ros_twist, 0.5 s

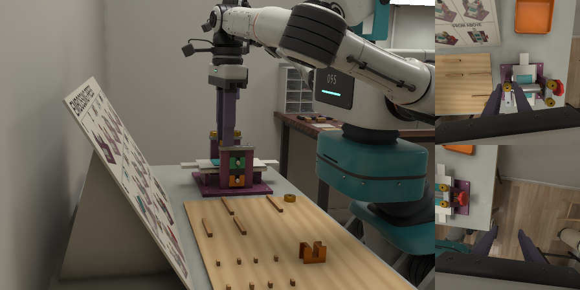R 314 -326 991, 0 0 -100, 1 -100 0, 60. L 407 28 926, 0 0 -100, 12 -99 0, 31. Base. Camera 602 976 1122, -18 -96 -21, -98 18 2

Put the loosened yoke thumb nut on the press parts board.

right_twist: {linear: {x: 0.000, y: 0.000, z: 0.000}, angular: {x: 0.00, y: 0.00, z: 0.00}}
right_gripper: {position: 0.060}
left_twist: {linear: {x: 0.000, y: 0.000, z: -0.001}, angular: {x: 0.00, y: 0.00, z: 0.31}}
left_gripper: {position: 0.000}
cmd_vel: {linear: {x: 0.000, y: 0.000}, angular: {z: 0.000}}
